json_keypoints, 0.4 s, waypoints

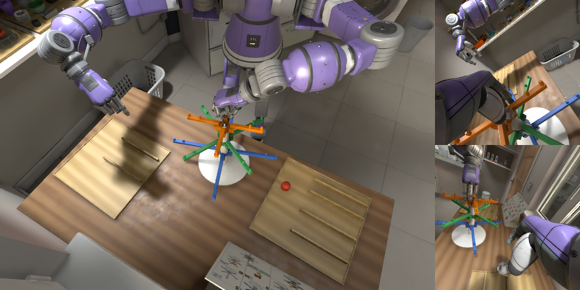R 479 -384 317, -11 24 -97, 68 73 10, 29, tips 15 16 125, 15 77 125, 6 43 74, -10 40 66. L 438 -62 279, 4 -3 -100, 11 99 -3, 8, tips 16 -35 124, 24 -58 126, 5 -57 125, -10 -43 56. Base. Camera 930 -16 918, -51 -8 -86, -14 99 -1
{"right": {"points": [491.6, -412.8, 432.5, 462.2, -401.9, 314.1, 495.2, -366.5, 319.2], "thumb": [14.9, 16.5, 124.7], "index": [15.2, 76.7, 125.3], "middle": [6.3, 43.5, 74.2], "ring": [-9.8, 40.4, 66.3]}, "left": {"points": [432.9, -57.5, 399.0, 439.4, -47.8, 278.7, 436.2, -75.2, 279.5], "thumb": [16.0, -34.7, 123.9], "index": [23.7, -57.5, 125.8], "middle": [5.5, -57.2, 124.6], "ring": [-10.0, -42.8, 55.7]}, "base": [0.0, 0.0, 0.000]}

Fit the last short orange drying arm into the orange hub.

{"right": {"points": [491.6, -412.9, 432.1, 462.2, -402.1, 313.8, 495.2, -366.6, 318.8], "thumb": [15.1, 16.3, 124.7], "index": [14.9, 77.5, 125.5], "middle": [6.2, 44.3, 74.3], "ring": [-9.8, 40.4, 66.7]}, "left": {"points": [433.7, -57.3, 398.4, 440.3, -44.6, 278.0, 436.5, -78.1, 279.0], "thumb": [16.1, -31.9, 124.0], "index": [24.0, -60.0, 125.9], "middle": [5.5, -59.7, 124.8], "ring": [-9.9, -42.4, 55.7]}}
